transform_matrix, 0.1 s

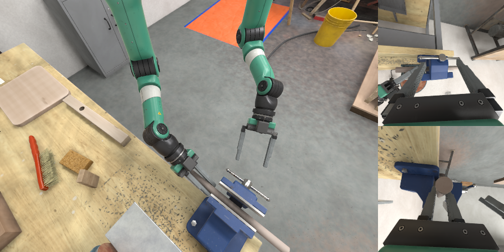R 422 -102 953, 68 47 -56, -57 82 0, 22. L 379 64 964, 69 -43 -59, 53 85 0, 80. Base. Camera 518 -165 1523, -51 9 -86, 27 96 -5
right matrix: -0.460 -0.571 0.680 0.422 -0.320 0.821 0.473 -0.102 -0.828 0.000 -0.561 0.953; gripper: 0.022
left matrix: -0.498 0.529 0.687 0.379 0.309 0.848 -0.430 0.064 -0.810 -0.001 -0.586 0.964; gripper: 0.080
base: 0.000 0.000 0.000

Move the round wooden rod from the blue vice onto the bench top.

right matrix: -0.460 -0.571 0.680 0.419 -0.321 0.821 0.473 -0.102 -0.828 -0.001 -0.561 0.971; gripper: 0.000
left matrix: -0.498 0.529 0.687 0.378 0.310 0.848 -0.430 0.064 -0.810 -0.001 -0.586 0.964
